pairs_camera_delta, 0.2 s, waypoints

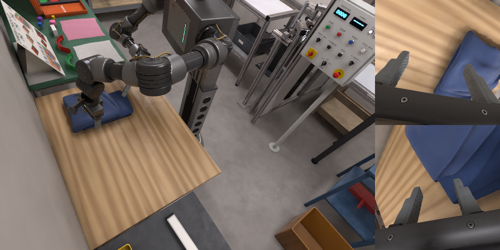R -349 -176 1205, -53 82 19, -23 -36 90, 51. L -418 -29 946, -33 55 77, -66 -72 23, 88. Base. Camera 1048, 18 -59 -79

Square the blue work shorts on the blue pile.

R: position x=-8 y=+6 z=-4 rotation rx=+9.9 ry=-4.8 rz=-1.3 grip=+3 | L: position x=-28 y=-14 z=+32 rotation rx=-3.1 ry=+3.1 rz=+5.4 grip=-6 | base forward=+0 left=+0 turn_left=+0.0
